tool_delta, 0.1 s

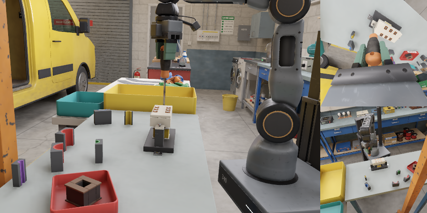R 19 41 900, 0 100 -1, 55 -1 -84, 31. Base. Camera 298, 1 22 97, 100 -4 0

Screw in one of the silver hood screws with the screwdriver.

R500500500500499444469 B500500500
